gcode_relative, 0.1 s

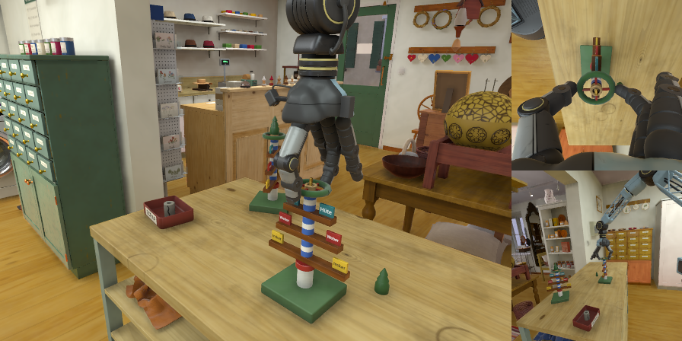R 465 -587 228, 2 0 -100, 92 -40 2, 67, tips 0 -47 176, 30 108 170, 0 43 178, -30 103 174. Camera -91 -700 431, 89 34 -31, 37 -93 1

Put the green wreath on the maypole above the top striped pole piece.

G91 G1 X0.0 Y0.0 Z0.0 A0.0 B0.0 C0.0 S52.2
